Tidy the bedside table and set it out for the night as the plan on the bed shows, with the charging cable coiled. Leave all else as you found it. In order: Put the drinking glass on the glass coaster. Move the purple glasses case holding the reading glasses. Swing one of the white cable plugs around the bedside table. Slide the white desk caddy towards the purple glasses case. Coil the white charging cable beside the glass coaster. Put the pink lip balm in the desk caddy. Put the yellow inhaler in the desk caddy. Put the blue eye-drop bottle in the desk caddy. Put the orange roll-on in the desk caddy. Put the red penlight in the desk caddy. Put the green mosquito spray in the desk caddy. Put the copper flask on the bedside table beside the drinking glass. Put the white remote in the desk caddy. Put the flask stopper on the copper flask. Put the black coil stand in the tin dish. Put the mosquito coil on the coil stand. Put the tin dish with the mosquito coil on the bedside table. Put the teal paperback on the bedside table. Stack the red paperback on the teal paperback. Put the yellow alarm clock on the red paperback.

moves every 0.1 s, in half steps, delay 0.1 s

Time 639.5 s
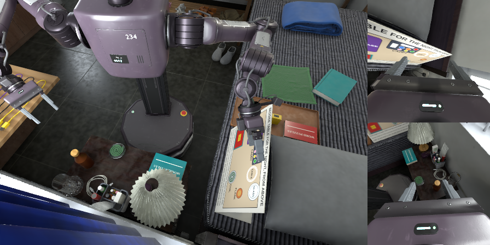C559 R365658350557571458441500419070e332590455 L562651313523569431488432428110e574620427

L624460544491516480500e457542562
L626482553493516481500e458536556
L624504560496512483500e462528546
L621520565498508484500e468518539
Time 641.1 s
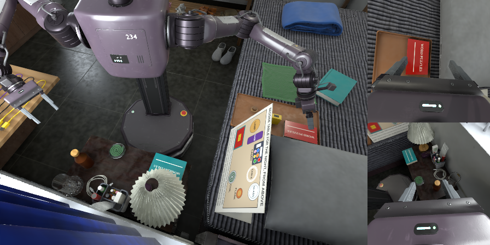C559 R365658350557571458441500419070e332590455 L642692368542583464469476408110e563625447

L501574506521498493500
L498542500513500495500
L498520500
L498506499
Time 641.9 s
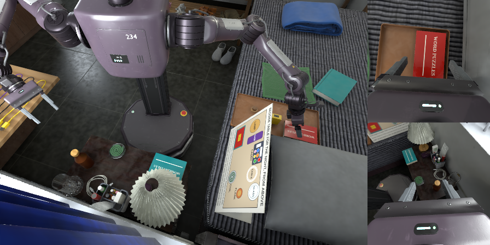C559 R366658350557571458441500419070e332590455 L643714372548587485470500404110e568625438

hold
L498496500
L496496499
hold
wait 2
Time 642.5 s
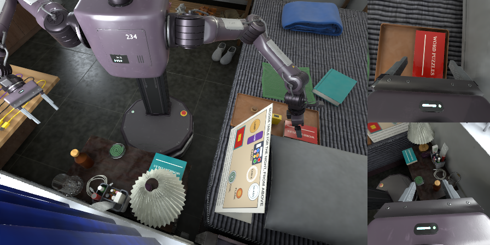C559 R366658350557571458441500419070e332590455 L643714372548587485470500404110e568625439

L500508502
L500518502
L500520500
L500520500
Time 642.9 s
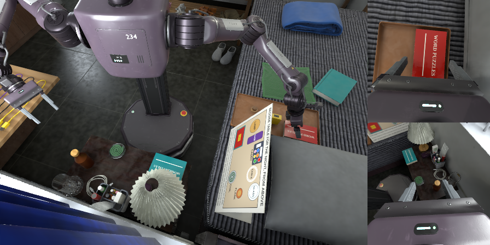C559 R366658350557571458441500419070e332590455 L643716372548587485470500404110e568626438

L500520500
L498518500e499512494
L498516500
L498514500
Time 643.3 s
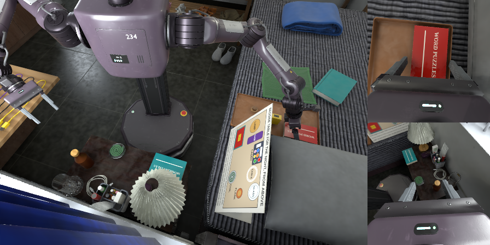C559 R366658350557571458441500419070e332590455 L643722372548587485470500404110e568627436

hold
L500500502
L502498510
L502498516
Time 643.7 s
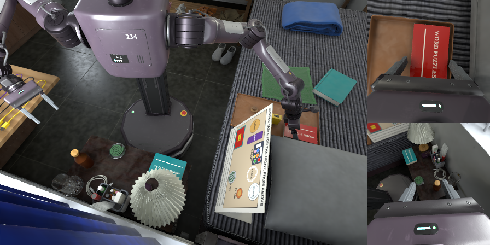C559 R366658350557571458441500419070e332590455 L643723372548587485470500404110e568628435

L502498518
L503498514
L501502506
L500506500
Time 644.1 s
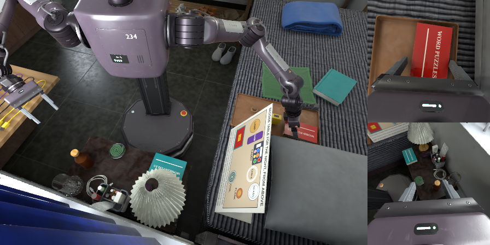C559 R366658350557571458441500419070e332590455 L644723375548587485470500404110e568627437

L499508496
L497508495
hold
hold
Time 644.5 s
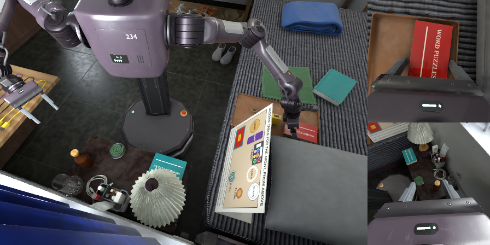C559 R366658350557571458441500419070e332590455 L644725375548587485470500404110e568628436

L500498502500500500481
hold
hold
L498498500
hold
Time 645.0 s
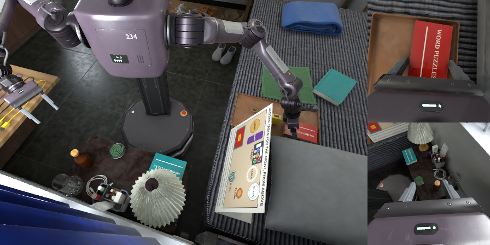C559 R366658350557571458441500419070e332590455 L644725375547587485470500404101e568628436

hold
hold
L498488500
L498476500
L500460500e497492513
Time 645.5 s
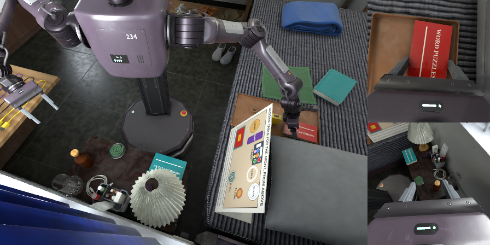C559 R366658350557571458441500419070e332590455 L644725375547587485470500404100e568628436

L500450500e494492518
L498456500
L499470502
L500484500
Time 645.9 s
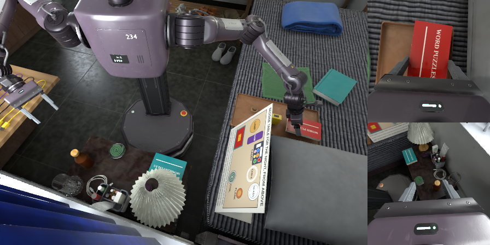C559 R366658350557571458441500419070e332590455 L644716375547587485470500404100e567626439

hold
hold
hold
L499480496
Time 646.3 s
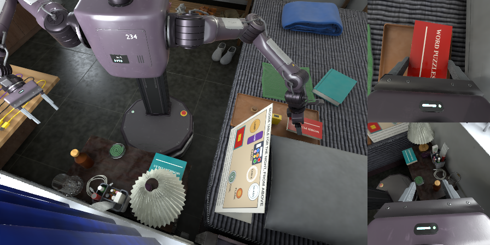C559 R366658350557571458441500419070e332590455 L644714375547587485470500404100e567625440

L498460490500498498500
L496434476
L497414462500500500500e510486489
L498402435500506500500e519486469
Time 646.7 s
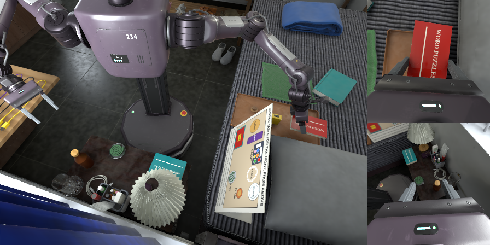C559 R366658350557571458441500419070e332590455 L644704371548586485471500404100e568623440

L497402412500510500500e527480450
L487408396500516500500e530478437
L475416389500520500500e527476436
L459422391500520498500e523474435
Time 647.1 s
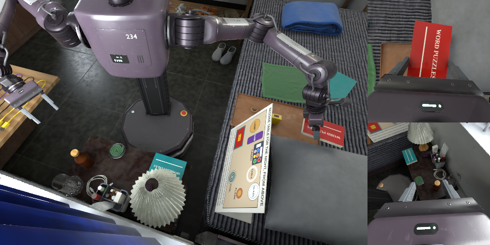C559 R366658350557571458441500419070e332590455 L642686354546587482464500407100e573619431

L445424394500520498500e518474440
L434428399500520500500e515478443
L427430403500520500500
L418436409500518500500
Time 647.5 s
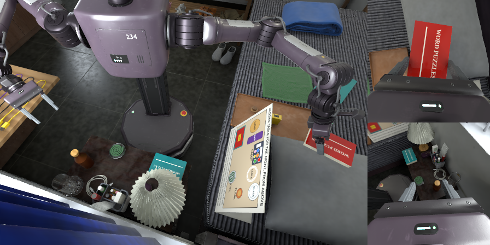C559 R366658350557571458441500419070e332590455 L631670330543587475450500413100e577613417

L407440416500518500500
L398446420500516500500
L397456431500512500500
L421470455498508500500
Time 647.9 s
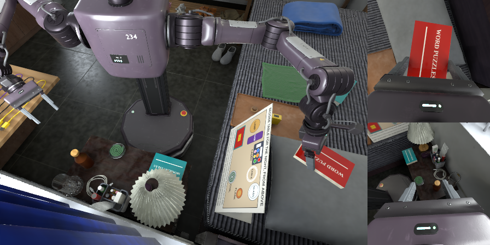C559 R366658350557571458441500419070e332590455 L608656309539587469438501422100e578606404

L449484477498506500500
L466490488
L468490487500504500500e496488483
Re499498496 L468490485e496476484
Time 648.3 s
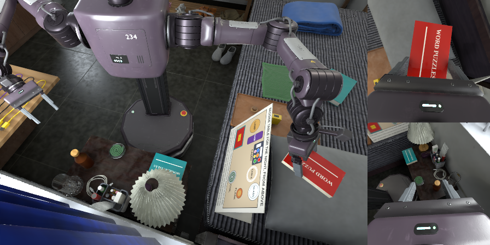C559 R366658350557571458441500419070e332590455 L596653303538587468435500424100e578603397

L466490486e496476483
L464486486498502500500e496478483
L440486482500504500500e492466475
L400486471500506500500e485448454
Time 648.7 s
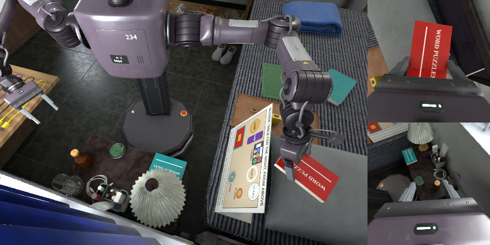C559 R365658350557571458441500419070e332590455 L590651300537587467434500425100e577598394

L371484468500506498500e475438440
L362492476e468438436
L363502488500502500500e462444437
L364510500e455450433
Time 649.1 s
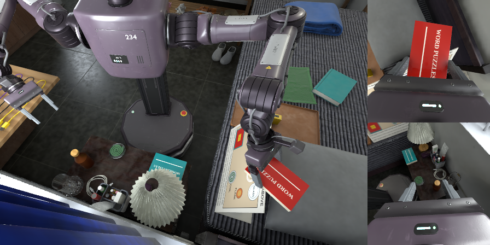C559 R365658350557571458441500419070e332590455 L560649294537586466431501427100e572586382

L367520512e453458435
L367532522499500502500e441454434
L373542537499498502500e427448436
L382544549500496500500e416450436
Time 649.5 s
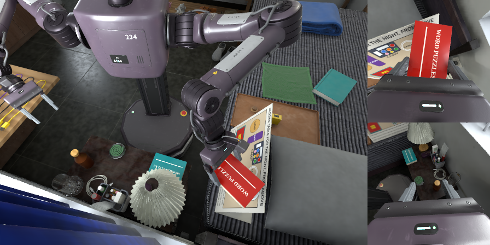C559 R365658350557571458441500419070e332590455 L531655297537586466431500427100e560575368

L389548560500494502500e407454438
L398554570500492502500e403470439
L406558581500492502500e395480443
L414560587500492502500e390494445
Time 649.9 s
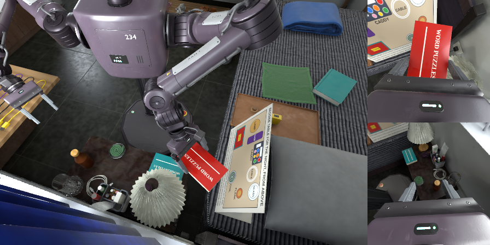C559 R365658350557571458441500419070e332590455 L509665309538586467435500424100e540565354

L420564592500492500500e376502448
L426568594500490500500e371520451
L434576592500488502500e370540458
L439586587500486502500e362556468
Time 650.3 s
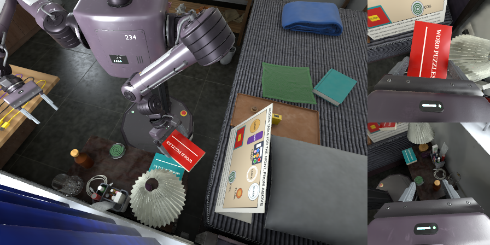C559 R365658350557571458441500419070e332590455 L490682332541586470441500420100e512566343

L440598568500480500500e374582471
L441608543500474500500e403610474
L443612510500470502500e436616483
L443612477499468502500e460610489
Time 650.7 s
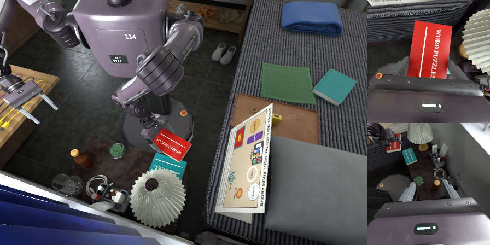C559 R365658350557571458441500420070e332590455 L478701344545586476453501412100e485584336

L456600453499472502500e484608494
L470588444499480502500e500600498
L486564450498486500500e507578502
L498538466500492500500e505544503
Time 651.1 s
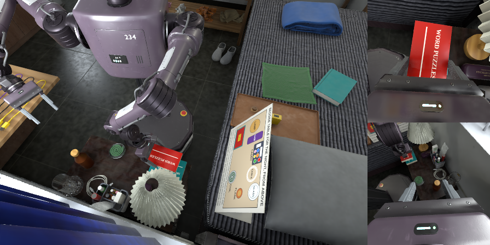C559 R365658350557571458441500419070e332590455 L467727335548587487474500404100e480609335

L502518481e500520502
L502508491498500500500e506514501
hold
hold
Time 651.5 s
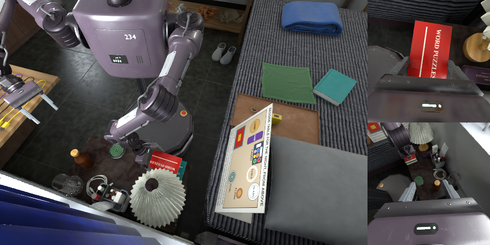C559 R365658350557571458441500419070e332589455 L467731331549587488476500403100e481616335

L500498500
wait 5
L502498501
hold
L502498501
hold
hold
L507506502
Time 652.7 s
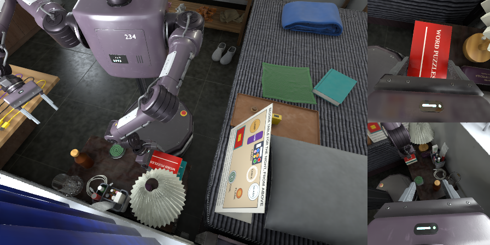C559 R365658350557571458441500419070e332589455 L467731331549587488476500403100e482616335

L511514502500498500500
L514520499
L516524498500500500500e511524502
L512520499e513524501
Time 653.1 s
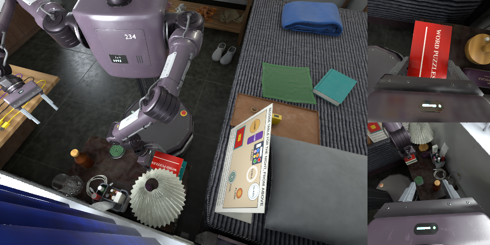C559 R365658350557571458441500419070e332589455 L469734331549587488477500403100e482618335

L508514500500500500514e511520502
Le504510501
L502502501
hold
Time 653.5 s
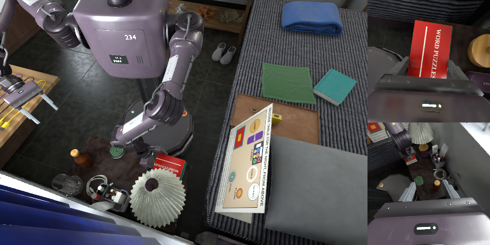C559 R365658350557571458441500419070e332590455 L471737330549587488477500403100e485622335

hold
hold
L495484503
L485470508500500502500
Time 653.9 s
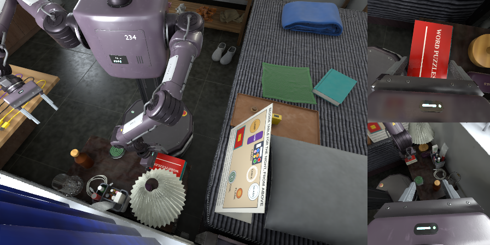C559 R365658350557571458441500419070e332590455 L471737330549586488477500403110e485622335

L479454524502494508500
L479444540506486515500
L486448559510478524500
L495460573514468534500
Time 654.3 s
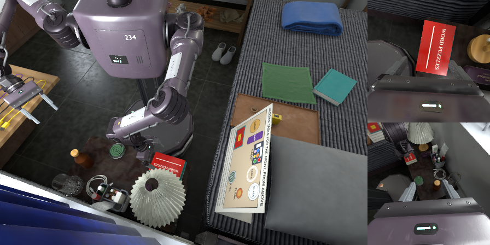C559 R365658350557571458441500419070e332590455 L466727337542591494483502401110e489616333

L501470572517462537500
L505478563517462537500
L507482556517460535500
L508484551517456535468e626502535
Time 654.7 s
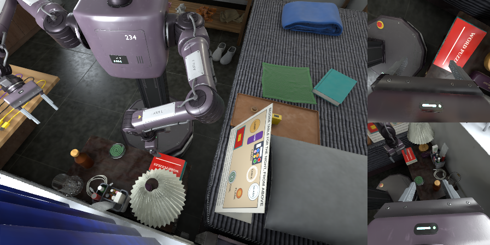C559 R365658350557571458441500419070e332590455 L466721350518598512506511401110e514613332

L516486539518454533500e627502549
L524486529520452530500e629502565
L535486518519448528500
L547488507519446526500
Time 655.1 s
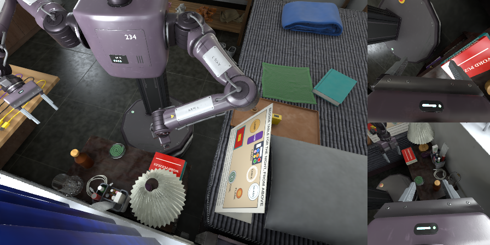C559 R365658350557571458441500419070e332590455 L470717359484595527539532413102e542613343

L564486499520442524500
L579484493520440522500
L598484499516446517500
L613486516513454511500
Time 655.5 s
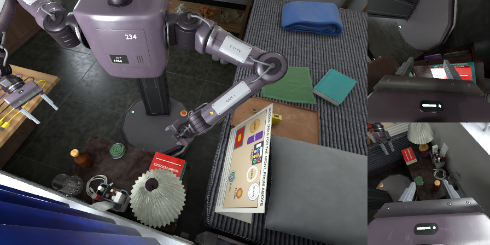C559 R365658350557571458441500419070e332590455 L486714358456586527564551443078e567612368

L605490550506466507500
L588494581500480502500
L570496602498490499500
L560496611495496495500
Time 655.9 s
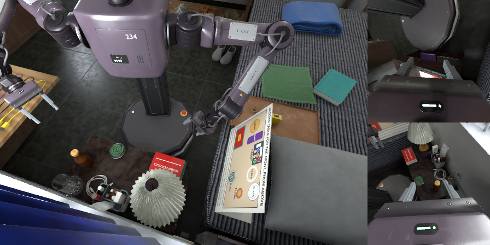C559 R365658350557571458441500419070e332590455 L507712371447583519573556460078e578608401

L562494610493500496500
L570490602491500496500
L585486588491500496500e453448612
L600484572489502497500e452450588
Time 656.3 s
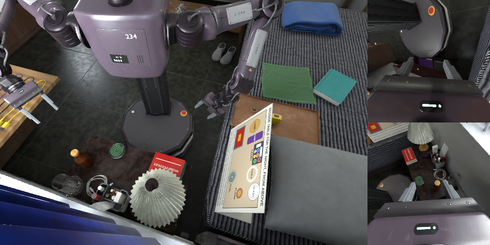C559 R365658350557571458441500419070e332590455 L522710394449585513575551457078e573598432

L613484549484504496500e459456559
L621482522482504494500e472466536
L625480496480500495500e485482516
L626482475478498495500e497494505
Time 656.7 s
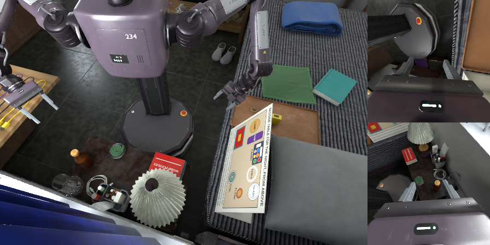C559 R365658350557571458441500419070e332590455 L548706402452588503575543450078e564589446

L626484461476494494500e505504495
L623486455473492492500e508512492
L623490457473488490500e509518494
L625494463472482488500
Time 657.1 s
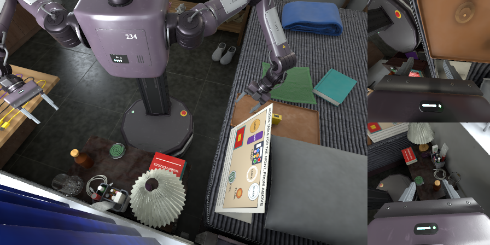C559 R365658350557571458441500419070e332590455 L576703393457588483580529447078e565589446

L629498472471476484500
L630504483471472482500
L613512491473470484500
L589520495478472487500
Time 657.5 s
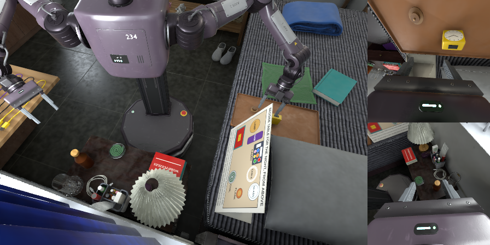C559 R365658350557571458441500419070e332590455 L604703388472586457591509458078e567596445

L557520498485478491500
L531516499491486496500
L515510501495492497500
L506504499
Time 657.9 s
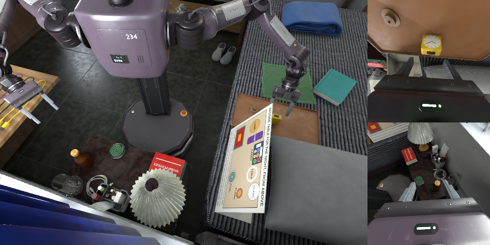C559 R366657350557571458441500419070e332590455 L616707387482582446595501470078e566604447

L500500500500498500500
L498500500500498500500
hold
hold
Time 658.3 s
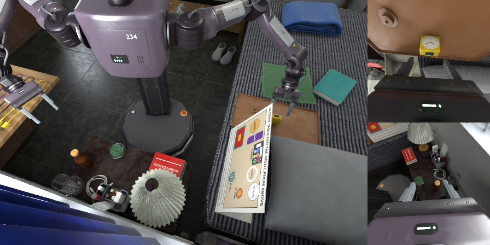C559 R366658350557571458441500419070e332590455 L616707387484582445596500472078e566605447

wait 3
L498498499
L496498499
hold
hold
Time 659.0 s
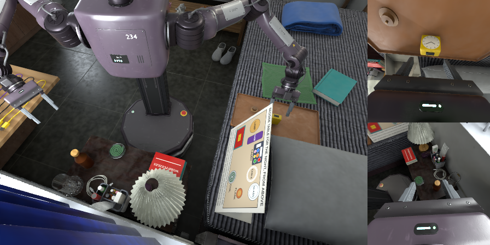C559 R366658350557571458441500419070e332590455 L616707387484582445596500472078e566605447

L500498500
L500500500
L500510500
L502520501
L502534501500498498500
L502542501
